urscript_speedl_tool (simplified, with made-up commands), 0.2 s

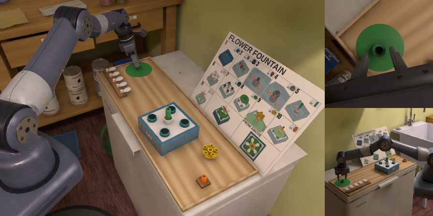R -119 692 1103, 28 96 3, 13 -1 -99, 48. Base. Camera 746, 0 67 75, 100 0 0

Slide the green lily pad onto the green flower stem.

speedl(in_tool([0.003, 0.003, 0.072, 0.00, 0.00, 0.00]), a=5)
rq_move(145)
set_base([0.000, 0.000, 0.00])
